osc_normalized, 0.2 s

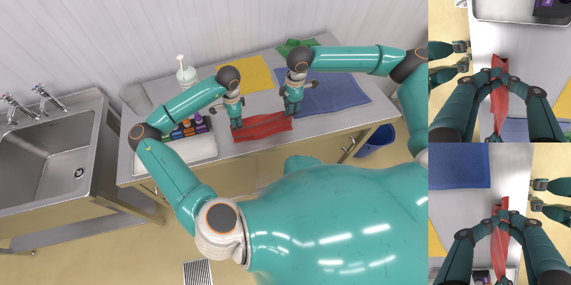R 419 -84 1002, 0 1 -100, -100 0 0, 0, tips 0 -8 145, 12 5 146, -12 4 145. L 419 125 1003, 0 0 -100, 100 1 0, 0, tips 0 10 145, 12 -4 146, -12 -2 146. Base. Camera -52 177 1665, 53 6 -85, -18 -97 -18

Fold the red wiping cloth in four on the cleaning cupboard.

[0.087, -0.002, -0.073, -0.011, 0.045, 0.000, 1.00, 0.000, 0.000, 0.000, 0.000, 0.000, 0.000, 0.000, 0.000, 0.000, 0.088, -0.005, -0.073, -0.010, 0.047, 0.001, 1.00, 0.000, 0.000, 0.000, 0.000, 0.000, 0.000, 0.000, 0.000, 0.000, 0.000, 0.000, 0.000]
